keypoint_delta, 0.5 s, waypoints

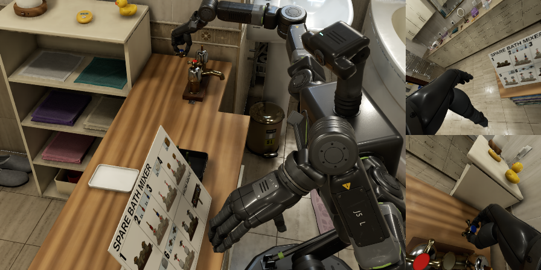R -65 897 1602, 0 100 0, -92 0 39, 7, tips 15 32 124, 16 61 125, 7 45 63, -10 42 56, -22 42 51. L 92 624 500, 0 100 0, 99 0 16, 96, tips 15 12 123, 21 -106 124, 4 -106 125, -13 -107 122, -28 -104 102. Base. Camera 1838, 1 64 77, 100 -2 0

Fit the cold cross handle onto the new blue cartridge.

R556451530491501496512501503t501513496i502488496m500500500r500500500l500500500 L500500500
